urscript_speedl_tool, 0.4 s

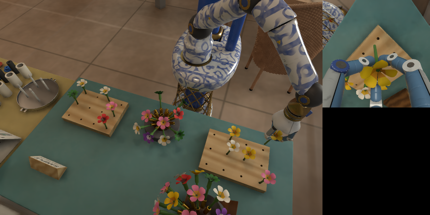R 426 714 380, -1 100 0, -14 -1 -99, 9, tips 0 -11 145, 12 6 145, -11 6 145. Base. Camera 867, -1 81 59, 100 1 0

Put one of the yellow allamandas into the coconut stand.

speedl(in_tool([-0.145, -0.015, -0.121, 0.14, -0.51, -0.05]), a=5)
rq_move(255)
set_thumb([0.000, 0.000, 0.000])
set_index([0.000, 0.000, 0.000])
set_middle([0.000, 0.000, 0.000])
set_base([0.000, 0.000, 0.000])
